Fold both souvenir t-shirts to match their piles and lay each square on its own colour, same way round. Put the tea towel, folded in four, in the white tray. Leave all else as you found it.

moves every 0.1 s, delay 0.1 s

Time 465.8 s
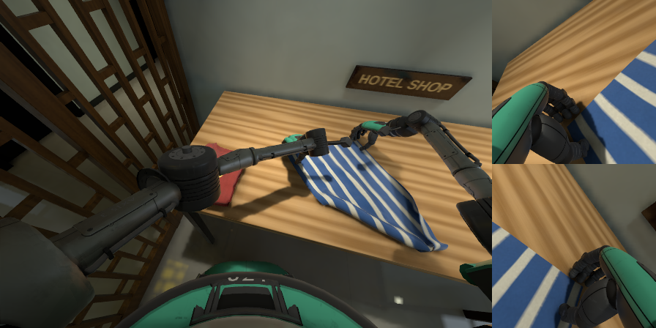C553 R619624374499600503473497596042t515519624i521575625m504576625r487575622l472577609e606564271 L548625356500600504507504400040t515481624i521426625m504425625r487425622l472423610e476559290 E500548

R500505499t500501500i500499500r500498500l500499500 L500503499t500496501i500504500m500504500r500504500l500503500
R500504498t500504500i500497500m500496500r500499500l500498500 Lt501493499i500503500m500502500r500503500l500504500
R500504498t500503501i500497501m500496501r500497500l500496500 L500503500t500501501i500500501l500502500
Rm500496501l500496500 L500503500t501500500r500503500l500504500
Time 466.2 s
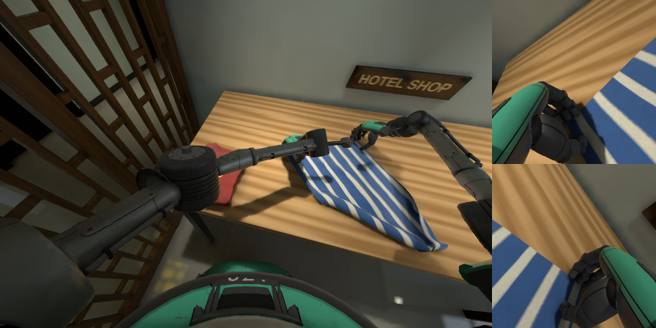C553 R619624373499600503473497596034t514522624i521572625m504572625r487571622l473573609e606564270 L548625355500600503507503400031t515475624i521430625m504428625r487431622l472428610e475560290 E500548

R501504499t501503501i500496500m500495500r500496500l500495500 L500503499t501491498i500505499m500503499r500503500l501503500
R501505498t501504500i500495499m500495499r500497500 Lt502479495i500512497m500507499r500503500l501503500
Rt500505500i500494500m500494500r500496500l500496500 L499503499t503472490i500516495m500509498
R500505498t500505500m500496500 Li499513496m500508498r500503500l500503500
